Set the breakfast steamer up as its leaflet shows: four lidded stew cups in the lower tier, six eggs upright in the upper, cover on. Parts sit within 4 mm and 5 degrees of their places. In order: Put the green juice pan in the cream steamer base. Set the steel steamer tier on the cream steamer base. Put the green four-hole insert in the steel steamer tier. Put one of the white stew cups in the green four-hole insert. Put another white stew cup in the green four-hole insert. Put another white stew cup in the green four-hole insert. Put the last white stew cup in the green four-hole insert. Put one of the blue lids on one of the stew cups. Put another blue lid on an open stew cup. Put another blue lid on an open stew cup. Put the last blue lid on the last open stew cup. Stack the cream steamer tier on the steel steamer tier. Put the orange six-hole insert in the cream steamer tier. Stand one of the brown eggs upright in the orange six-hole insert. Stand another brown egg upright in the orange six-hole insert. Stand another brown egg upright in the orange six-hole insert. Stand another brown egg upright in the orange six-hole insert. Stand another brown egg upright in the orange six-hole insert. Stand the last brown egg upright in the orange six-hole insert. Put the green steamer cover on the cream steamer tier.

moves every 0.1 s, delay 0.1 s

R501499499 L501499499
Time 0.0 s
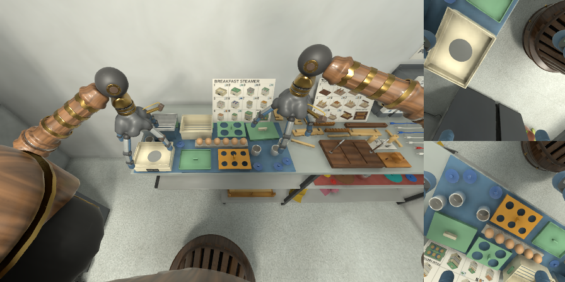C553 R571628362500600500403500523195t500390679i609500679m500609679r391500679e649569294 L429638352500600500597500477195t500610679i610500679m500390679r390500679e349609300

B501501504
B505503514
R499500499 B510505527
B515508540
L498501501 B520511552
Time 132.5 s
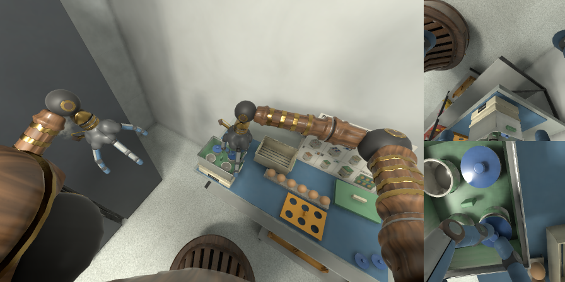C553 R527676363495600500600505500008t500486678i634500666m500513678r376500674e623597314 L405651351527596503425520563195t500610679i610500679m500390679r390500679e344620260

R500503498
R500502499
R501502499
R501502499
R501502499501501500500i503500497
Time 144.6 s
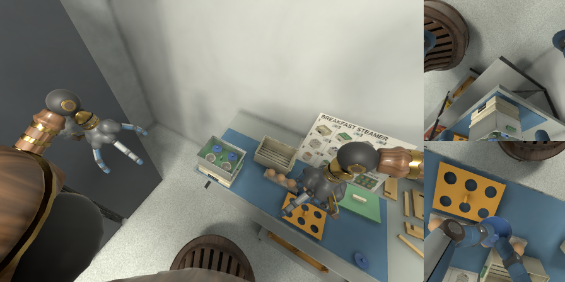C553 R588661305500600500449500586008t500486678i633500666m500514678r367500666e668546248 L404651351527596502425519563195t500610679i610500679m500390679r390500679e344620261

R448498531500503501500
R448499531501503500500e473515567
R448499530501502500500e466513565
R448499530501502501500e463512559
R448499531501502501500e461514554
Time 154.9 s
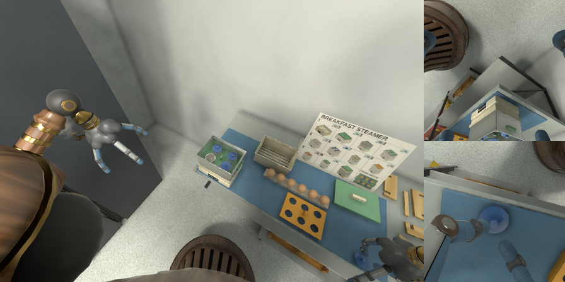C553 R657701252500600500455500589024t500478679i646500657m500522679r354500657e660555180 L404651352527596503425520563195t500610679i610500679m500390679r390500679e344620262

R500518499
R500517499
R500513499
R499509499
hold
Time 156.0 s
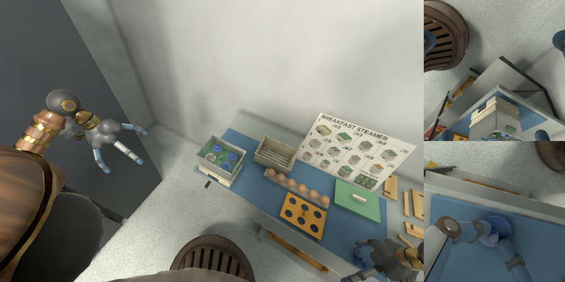C553 R657710252500600500455500589018t500481679i646500657m500519679r354500657e661564181 L404651352527596503425520563195t500610679i610500679m500390679r390500679e344620262

Rt500505500m500495500
Rt500501499m500498499
Rt500504497i498500502m500494496r502500502
Rt500508495i494500505m500489493r506500505
Rt500510494i492500506m500486492r508500506
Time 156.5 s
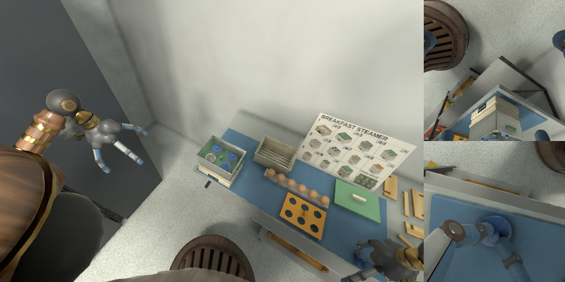C553 R657710252500600500455500589010t500485679i645500658m500515679r355500658e661564181 L404651352527596503425520563195t500610679i610500679m500390679r390500679e344620262

Ri492500506m500487493r508500506
Rt500509495i492500506r508500506
Ri492500505r508500505
Ri492500505r508500505
Ri492500505r508500505
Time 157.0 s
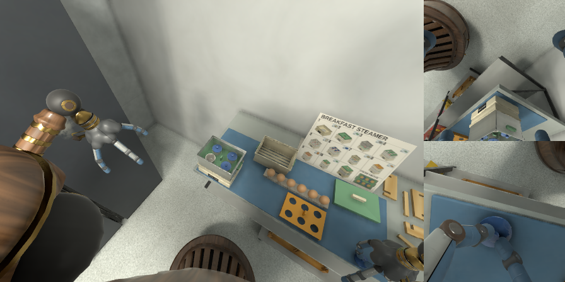C553 R657710252500600500455500589008t500486678i633500667m500514678r367500667e661564181 L404651352527596503425520563195t500610679i610500679m500390679r390500679e344620262

Ri493500504r507500504
Ri502500498r498500498
Ri503500498r497500498
Ri504500497r496500497
Ri504500497r496500497
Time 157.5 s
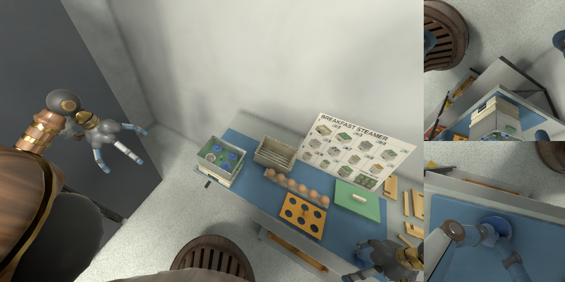C553 R657710252500600500455500589008t500486678i628500669m500514678r372500669e661564181 L404651352527596503425520563195t500610679i610500679m500390679r390500679e344620262

Ri504500497
Ri505500497r495500497
Ri505500497r495500497
hold
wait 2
R499489500e501488504
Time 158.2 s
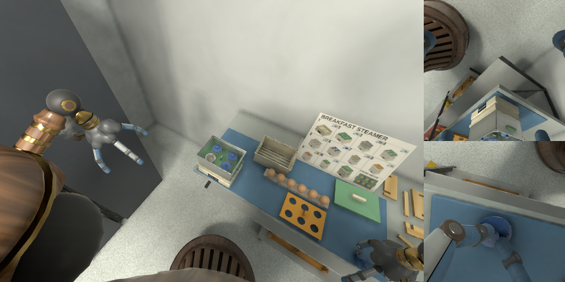C553 R657710252500600500455500589008t500486678i636500664m500514678r364500664e661564181 L404651352527596503425520563195t500610679i610500679m500390679r390500679e344620262

R498476501500499500500e500477504
R495464504500497500500
R490456509500495500500
R481452517500494500500
R473452524500493501500
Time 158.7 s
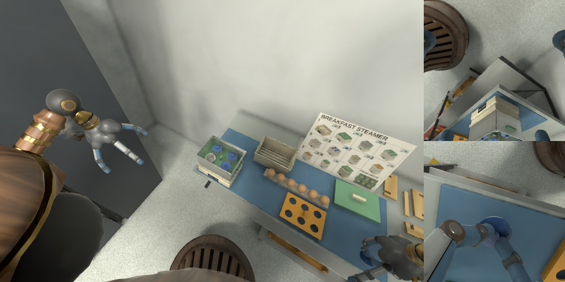C553 R655696254501600500451500587008t500486678i636500664m500514678r364500664e660551182 L404651352527596503425519563195t500610679i610500679m500390679r390500679e343620262

R466457530500493501500
R461464533500492501500e506478532
R458470536500491501500e508485541
R456475538500491501500
R454479538500491501500
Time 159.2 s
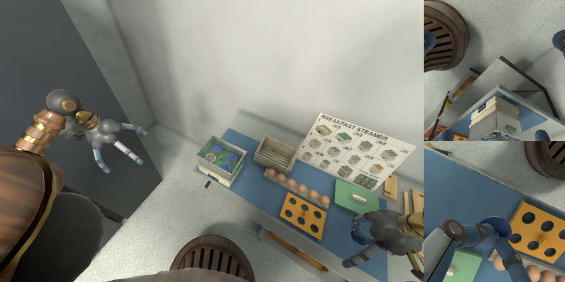C553 R637674271500600500439500579008t500486678i636500664m500514678r364500664e663536196 L404651352527596503425519563195t500610679i610500679m500390679r390500679e344620262

R453482538500491501500
R452485538500490500500e509504561
R451487538500490500500e506505566
R451490538500490501500e501508568
R450492537501490501500e497510567
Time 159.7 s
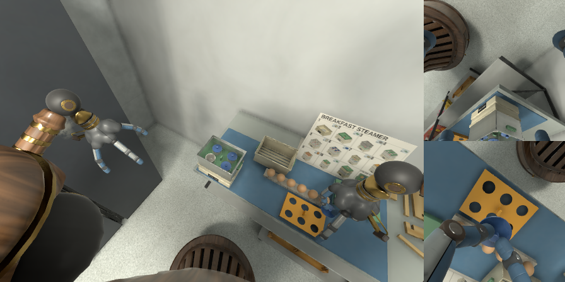C553 R611665293501600500426501567008t500486678i636500664m500514678r364500664e668537227 L404651351527596503425519563195t500610679i610500679m500390679r390500679e344620262

R449492536501489501500e492511568
R448493535500489501500e487511570
R448495535500489501500e481512570
R448496533501489501500e475512567
R446497532501489501500e472512564
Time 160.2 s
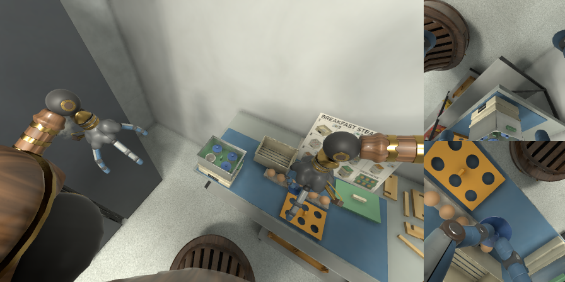C553 R583661313500600499414500551008t500486678i636500664m500514678r364500664e662543266 L404651351527596503425519563195t500610679i610500679m500390679r390500679e344620261

R446498531501489501500e468512561
R446499531501489501500e462512559
R446499529500489501500e461512554
R445499529501490501500e458512550
R445499528501490501500e456511546
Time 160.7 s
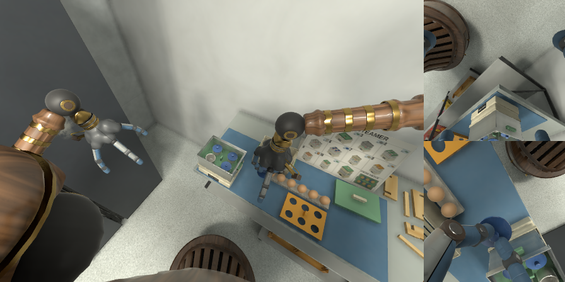C553 R553660331499600499405500531008t500486678i636500664m500514678r364500664e644549299 L404651351527596502425520563195t500610679i610500679m500390679r390500679e344620261

R445499527501490500500e453511543
R445499527501491500500e451510539
R445499528501491501500e452512534
R446500527501492501500e451511530
R451501525501493501500e454511525
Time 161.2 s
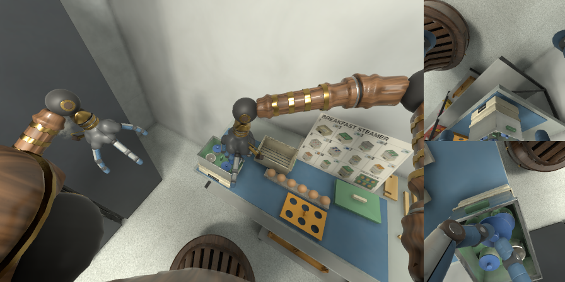C553 R522660348499600499401499514008t500486678i636500664m500514678r364500664e618554322 L405651351527596502425520563195t500610679i610500679m500390679r390500679e344620261

R457503523501494501500e458510520
R466507519501495501500
R474511514501497501500
R484513509502498501500
R493514504502498501500
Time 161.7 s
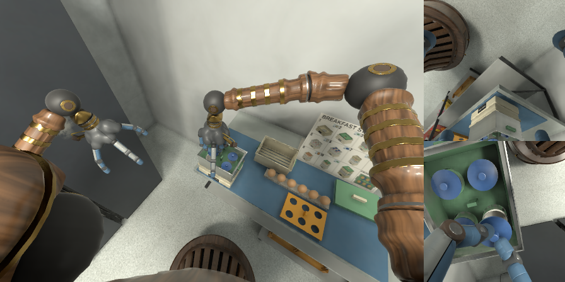C553 R500664360499600498400499503008t500486678i636500664m500514678r364500664e597561333 L405651351527596502425520563195t500610679i610500679m500390679r390500679e345620260

R499509501
hold
hold
hold
hold
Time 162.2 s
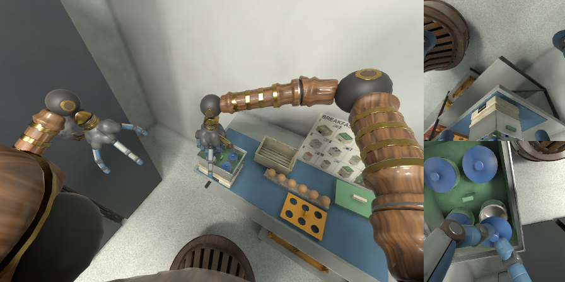C553 R498668361498600500400498501008t500486678i636500664m500514678r364500664e594564334 L405651351527596503425520563195t500610679i610500679m500390679r390500679e344620260

hold
hold
R502499498
hold
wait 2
R501505499500499500500
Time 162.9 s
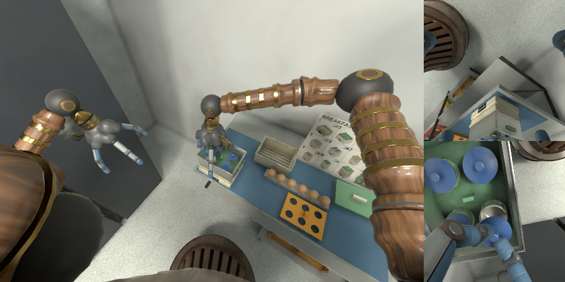C553 R498668361498600500400498501008t500486678i636500664m500514678r364500664e595564334 L405651351527596503425520563195t500610679i610500679m500390679r390500679e344620260

R501511498500498499500e494506502
R501513498e494507502
R500512499e496507501
R501512499e497507501
R501510498
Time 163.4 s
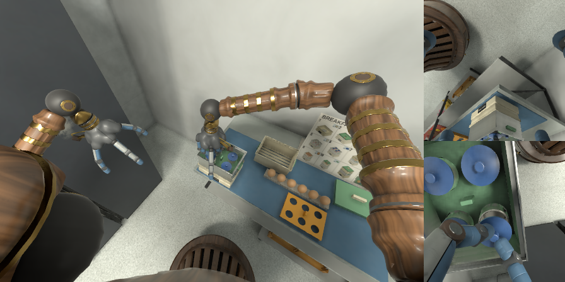C553 R498674361499600500400499500008t500486678i636500664m500514678r364500664e593567334 L405651351527596503425520563195t500610679i610500679m500390679r390500679e344620260

R501506498
R501503499500500501500
R501503499
R501502499
R501502499
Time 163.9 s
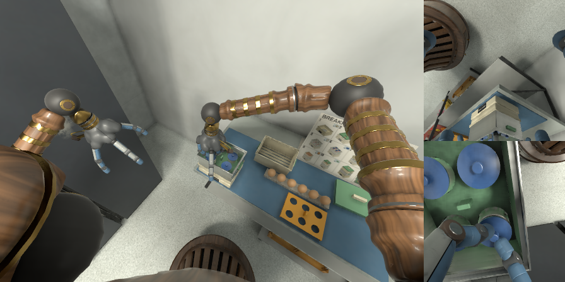C553 R498677361498600499400498500008t500486678i636500664m500514678r364500664e593568334 L405650351527596503425520563195t500610679i610500679m500390679r390500679e344620261

R500502499
R500501498
R501501498
hold
hold
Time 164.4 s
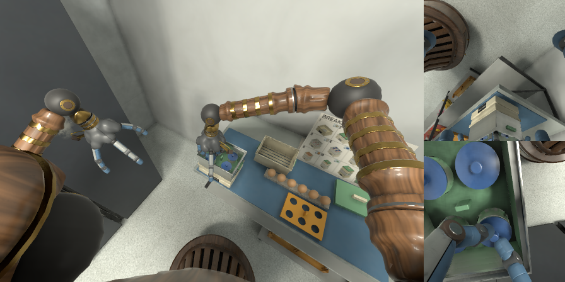C553 R498678361498600499400498499008t500486678i636500664m500514678r364500664e593569334 L405650351527596503425520563195t500610679i610500679m500390679r390500679e344620261

hold
Rt500504498i501500499m500494497r499500499
Rt500499500i499500500m500499500r499500500
Ri499500500m500501500r501500500
Rt500499500i500500501m500502500r501500501
Rt500498499i501500500m500502499
Rm500503499
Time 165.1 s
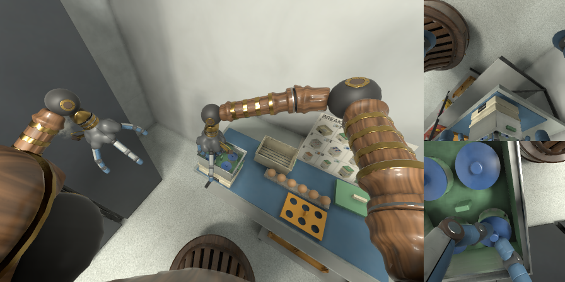C553 R498678361498600499400498500012t500484679i636500664m499516679r364500664e593569334 L405650351527596503425520563195t500610679i610500679m500390679r390500679e344620261

Rt500498500m500502500
Rt500498501i504500497m500502501r496500497
Ri506500496m500502501r493500495
Ri507500495
Rt500499500r495500497
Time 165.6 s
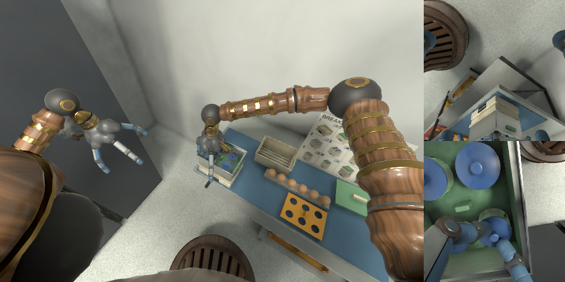C553 R498678361498600499400498500017t500482679i640500662m500519678r361500662e593569334 L405650351527596503425520563195t500610679i610500679m500390679r390500679e344620261

Ri503500497r496500497
Ri503500498
R501493499
R502481499r497500498
R505473499500499500500e503484499
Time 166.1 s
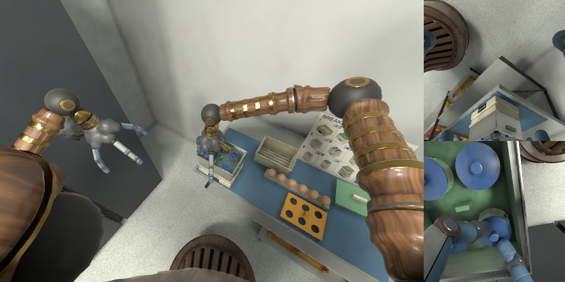C553 R498676361498600499400498500019t500481679i647500657m500519679r357500660e594568334 L405650351527596502425520563195t500610679i610500679m500390679r390500679e344620261

R509474500r498500498e506483498
R509482500
R506491500
hold
hold
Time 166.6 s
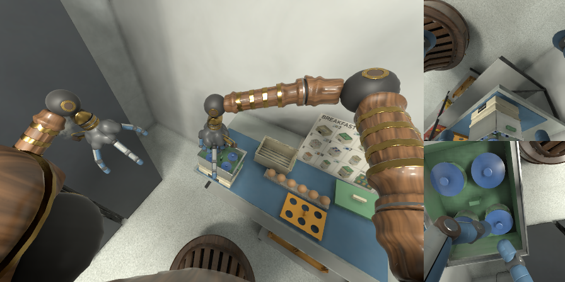C553 R501667362498600499400498499019t500481678i646500657m500519679r354500657e597563333 L405651351527596503425520563195t500610679i610500679m500390679r390500679e344620261

hold
hold
Rt500499501m500501501
Rt500482506i499500501m500518506r501500501
Rt500447508i496500502m500558507r503500502
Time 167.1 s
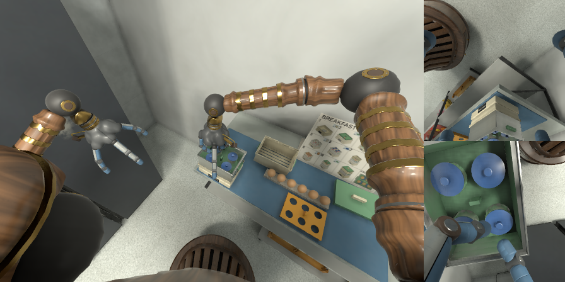C553 R501667362498600499400498499021t500479679i646500657m500520679r354500657e597563333 L405651351527596503425520563195t500610679i610500679m500390679r390500679e344620260

Rt500415496i494500503m501595493r506500503
Rt500410479i494500503m501590483r506500503
Rt500437474i497500501m500566475r504500501
Rt500470482
Rt500488492m500515490
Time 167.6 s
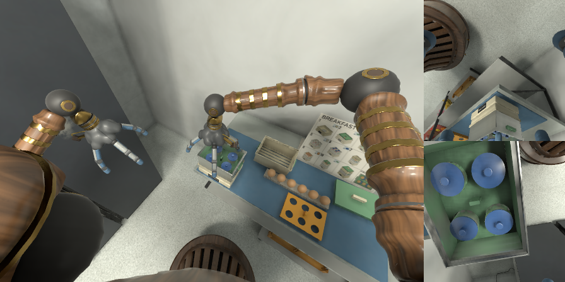C553 R501667362499600499400499499195t500374667i638500662m500629668r362500662e597563333 L405651351527596503425520563195t500610679i610500679m500390679r390500679e344620260

hold
Rt500492493
hold
Rt500500499
R504497499
R513491501500499500500
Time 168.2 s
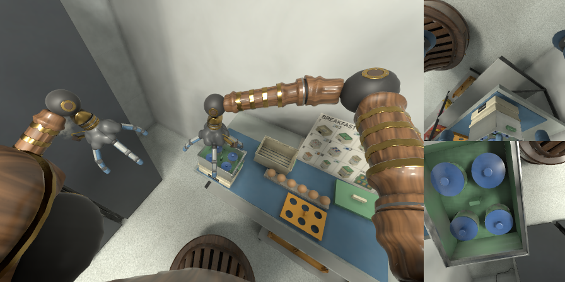C553 R501667362498600499400498499195t500363659i638500662m500638662r363500662e597563333 L405651351527596503425520563195t500610679i610500679m500390679r390500679e344620260

R525487504
R540491506500498500500e529493488
R551496508500497500500e535492484
R558499510500497500500e538496481
R561500510500497499500e538497479
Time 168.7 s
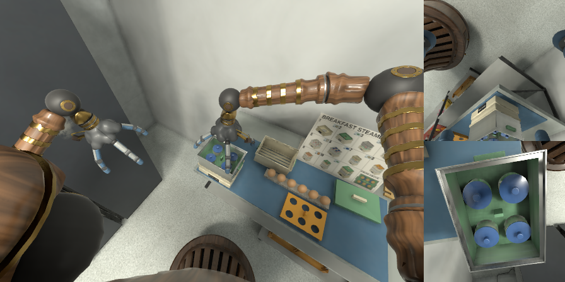C553 R518663365499600499400499495195t500363659i638500662m500638662r363500662e610559327 L405651351527596503425520563195t500610679i610500679m500390679r390500679e344620260

R562500510500497499500e537496477
R562499510500497499500e535496476
R562499511500497499500e532498476
R562501510500496500500e531500475
R562503510500496500500e528503476
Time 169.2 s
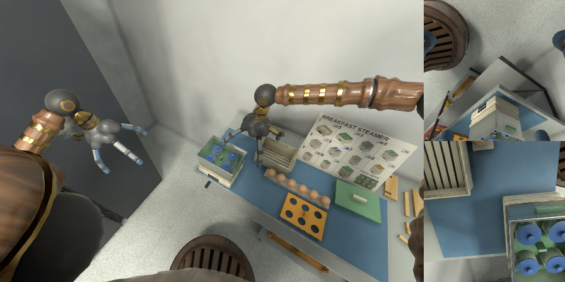C553 R551663371499600499401499489195t500363659i638500662m500638662r363500662e631556313 L404650351527596503425520563195t500610679i610500679m500390679r390500679e344620260

R562506511501497499500e524505478
R561512510501497499500e520507480
R557519509501497499500e516512484
R548527508501498499500e512518488
R536533506500498499500e506523495
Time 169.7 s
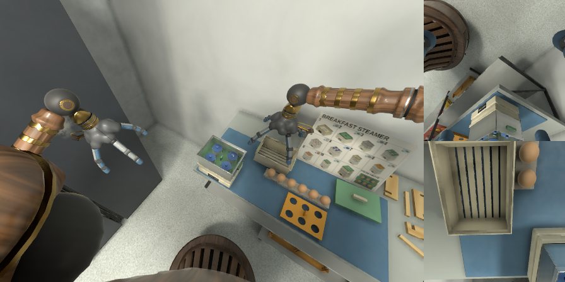C553 R584669377499600500402499481195t500363659i638500662m500638662r363500662e644559300 L404650351527596503425520563195t500610679i610500679m500390679r390500679e344620261

R520537502e499525502
R507533500e496520504 Le500500504
R500527498e495517505
R499515499
R500507498
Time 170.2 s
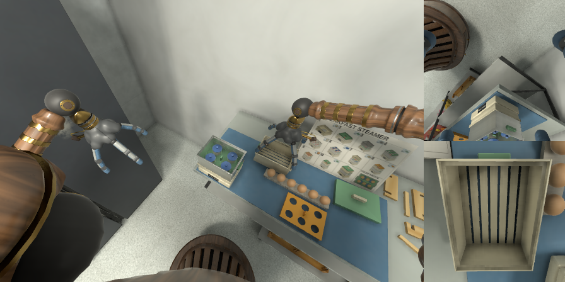C553 R594687378500600499402500480195t500363659i638500662m500638662r363500662e645571299 L404651351527596502425520563195t500610679i610500679m500390679r390500679e344620260

R500502498501500500500
R501499499
hold
hold
R500507499
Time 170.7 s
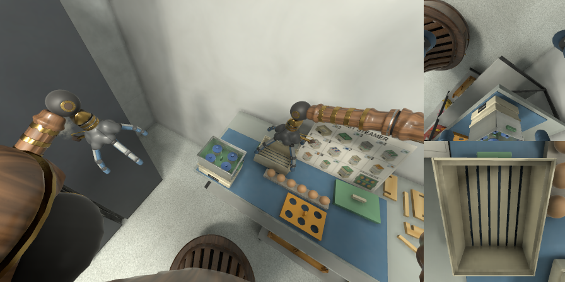C553 R594689378500600500402500479195t500363659i638500662m500638662r363500662e645572300 L404651351527596503425520563195t500610679i610500679m500390679r390500679e344620260

R500515499
R501518499
R501516499
R500512498
R501508498
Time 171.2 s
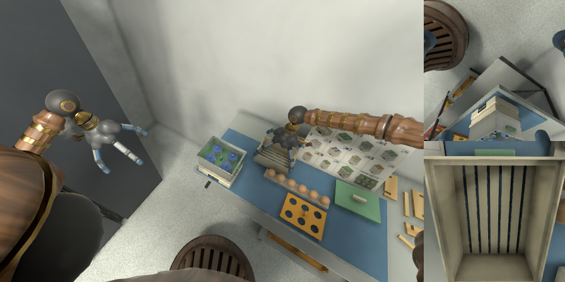C553 R594697378500600499402500480195t500363659i638500662m500638662r363500662e644578300 L404651351527596503425520563195t500610679i610500679m500390679r390500679e344620260

hold
hold
R500499499
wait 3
Rt500507506i493500503m500493503r507500503
Rt500512510i487500507m500488507r513500507
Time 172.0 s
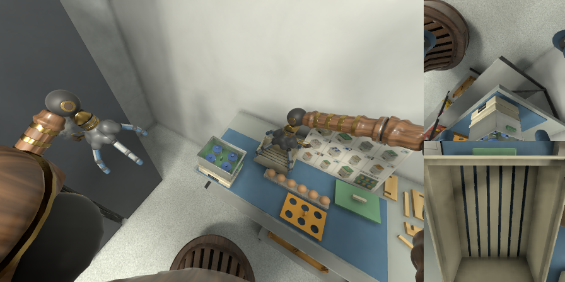C553 R594699378500600500402500480195t500363659i638500662m500638662r363500662e644579300 L404651351527596503425520563195t500610679i610500679m500390679r390500679e344620260

Rt500512510i488500507m500487508r513500508
Rt500510508i489500507m500489507r510500507
Rt500503501i495500502m500495502r505500503
Rt500506502i489500504m500490504r512500505
Rt500511503i482499506m500482506r520501507
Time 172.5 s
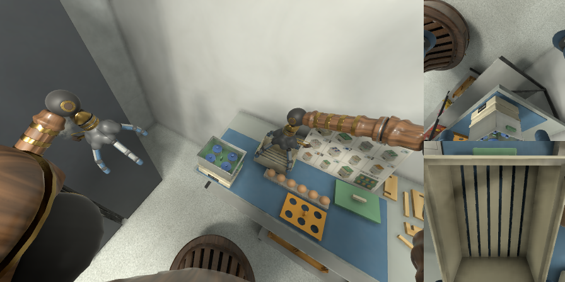C553 R594699378500600500402500480195t500376670i625500669m500624670r375499670e644579300 L404651351527596503425520563195t500610679i610500679m500390679r390500679e344620260

Rt500511504i482499507m499482506r520501507
Rm498484506r518502507
Rt500510504i484497506r517503506
Rm496486505
Ri484496506r517504506
hold
R501494498e499496502
R501484498e501488501
R500470499i484495506r516505506e503481499
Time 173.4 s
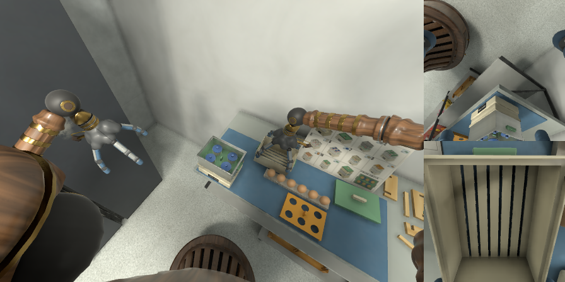C553 R594697378500600500402500479195t500378670i621502670m502620670r379498670e644578300 L404651351527596502425520563195t500610679i610500679m500390679r390500679e344620260

R499457499e505475496
R495448498i485494506m495486505e504470497
R488443497501500500500e501467499
R478443495e497467502
R468446492e493471505
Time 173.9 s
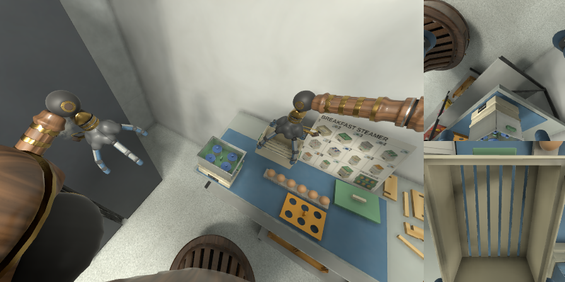C553 R590672377501600501402501480195t500378670i622501670m502620670r379498670e646563298 L404651351527596503425520563195t500610679i610500679m500390679r390500679e344621260

R458454491500500501500i484493506m494486505r516505506e488473509
R451461489e484479514
R445468488501500501500e480483518
R442476487e475486522
R441482486e471491525
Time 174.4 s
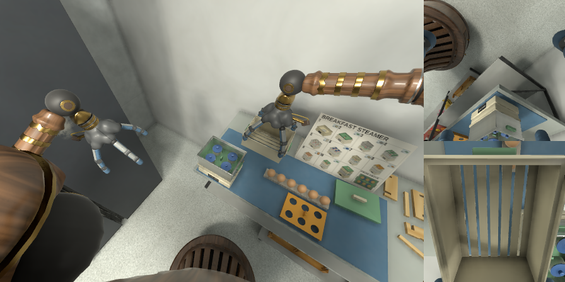C553 R565650372500600503402501480195t500378670i622501670m502620670r379498670e640548303 L404651351527596502425520563195t500610679i610500679m500390679r390500679e344620260

R440485487501499501500t501511504i485492506m493486505r516506506e469495526
R439490486e466498527
R440494485e464500527
R444496486e464501525
R449498488501500500500t501511505i484491506m492486505r516507506e464503523
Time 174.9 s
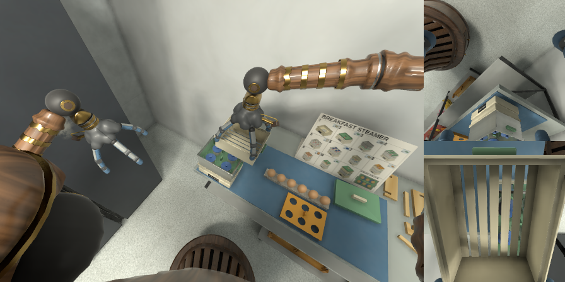C553 R531644366500600504402501480195t500378670i622501670m502620670r379498670e623544317 L404651351527596502425520563195t500610679i610500679m500390679r390500679e344620260

R458503490e469505519
R468510492501499501500e475509515
R479514494
R490515495
R497510498t501512504m491487505
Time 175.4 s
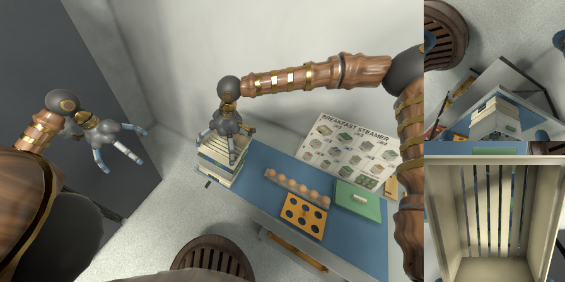C553 R513649362500600505402501479195t500378670i622500670m502620670r379498670e608546326 L405650351527596502425520563195t500610679i610500679m500390679r390500679e345620261

R500504499
Rt501512504i485490505m490487505
Rt501511505i485490506
hold
R501501498t501512505i485489506r516508506
R501505498
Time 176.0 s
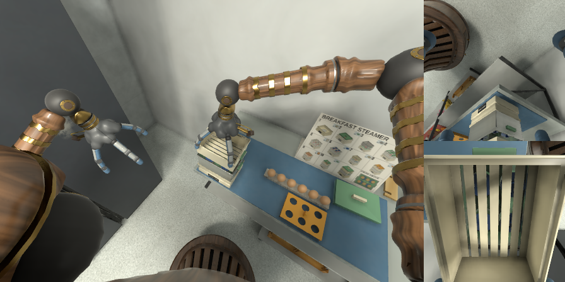C553 R512651362500600505402501479195t500378670i622500670m501620670r379498670e607549327 L405650351527596503425520563195t500610679i610500679m500390679r390500679e344620260

R501507498500501500500t501512504
R501507499t501512504
R501505497t501512505
R502502494t501512505m490486505
R502501495499500500500t501512505e498500501
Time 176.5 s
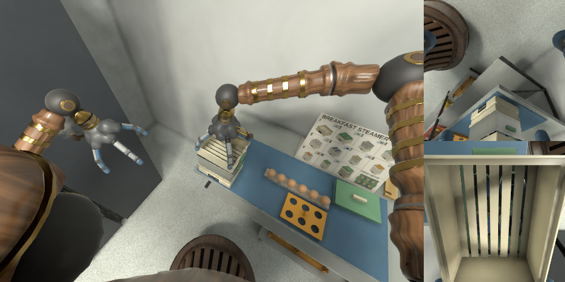C553 R512655361500600505402501480195t500378670i622500670m502621670r379498670e607551328 L405650351527596502425520563195t500610679i610500679m500390679r390500679e344620260

R501502499497500500500t501512505m489487505e497503502
R500503501496500500500t502512505e495506503
R500503502497500500500t502512505i485489505
R500502501498500500500t502512505
R501501500t502512505
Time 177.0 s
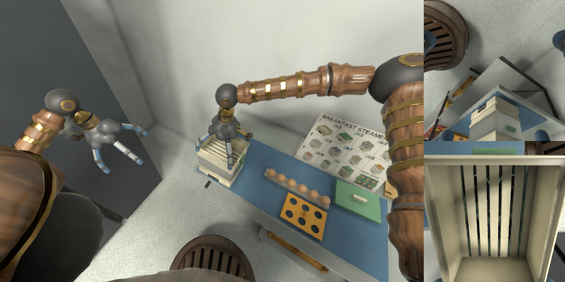C553 R512657362500600500402500480195t500378670i622500670m501621670r379498670e605553328 L405650351527596502425520563195t500610679i610500679m500390679r390500679e344620260

R501501499t502512505
Rt502512505m489486505
Rt502512505r516509506
Rt502512505
Rt502512505m488486505
Rt501506503i493496503m496493503r508504504
Rt500500499i500500501m500500501r500500501
Rt500499499i501500499m500501499r499500499
Rt500498499i502499499m499502499r499500499
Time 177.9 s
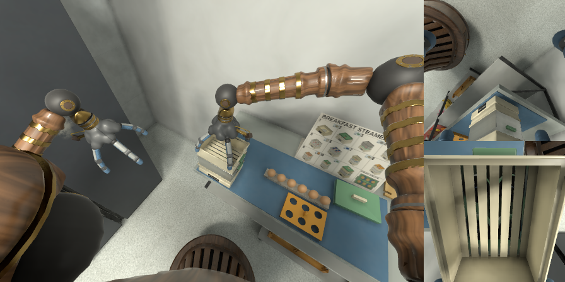C553 R512658362500600500402500480195t500377669i623502670m502622670r377498670e605553329 L405650351527596503425520563195t500610679i610500679m500390679r390500679e344620260

Rt500498498i502498498m499502498r498501498
Rt500497497i503498498m499503498r497501498
Rt500490491i511499494m499512494r488502494
Ri513499493m499513494r488502494
Rt500493496i508500496m499508496r492501496
hold
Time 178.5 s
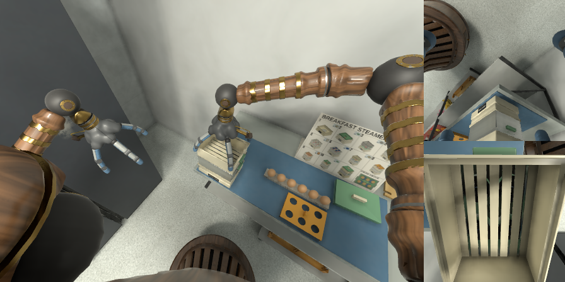C553 R512658362500600500402500480195t500367661i633500664m501633664r367499664e605553329 L405650351527596503425520563195t500610679i610500679m500390679r390500679e344620261

Rm499500500
hold
R501497498
R501493498
R501489499
R501486499
